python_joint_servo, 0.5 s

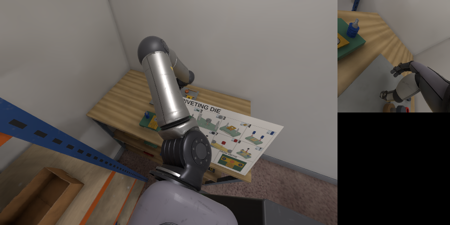R joints 127 37 -66 100 -81 62 48, 271 -553 96, 0 0 -100, 99 -16 0, 49, tips 12 8 104, 20 70 105, 5 70 105, -8 34 55. Torso joints 837. Base. Head -67 55. Camera 78 -70 648, 22 -52 -82, -92 -39 0
arm.servo_j([2.219, 0.642, -1.150, 1.745, -1.419, 1.088, 0.831])
arm.gripper.move(0.049)
arm.move_thumb(0.012, 0.008, 0.104)
arm.move_index(0.020, 0.070, 0.105)
arm.move_middle(0.005, 0.070, 0.105)
arm.move_ring(-0.008, 0.034, 0.055)
torso.move(0.837)
base.move(0.000, 0.000, 0.000)
head.move(-1.173, 0.965)

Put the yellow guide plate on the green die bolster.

arm.servo_j([2.189, 0.931, -1.288, 1.582, -1.527, 1.296, 0.653])
arm.move_thumb(0.012, 0.009, 0.104)
